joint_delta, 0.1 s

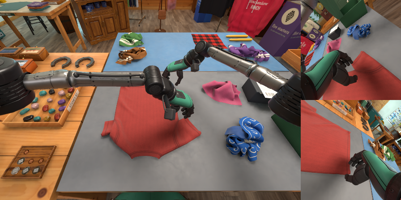R joints 80 28 -80 54 106 -58 -54, 633 -114 51, 0 0 -100, 35 94 0, 35, tips 15 22 125, 21 72 125, 4 72 125, -13 73 121, -28 74 109. L joints 88 23 -97 104 76 -45 6, 405 -112 76, 0 0 -100, -22 98 0, 42, tips 15 -18 124, 21 -75 125, 4 -76 125, -12 -76 122, -28 -78 109. Torso joints 249. Base. Head 0 43. Camera 134 0 497, 65 0 -76, 0 -100 0

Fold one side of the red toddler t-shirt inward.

R495486508470511482455501t500500500i500501500m500500500r500500500l500500500 L485448504457533502433499t500500500i500500500m500500500r500500500l500500500 B500500500
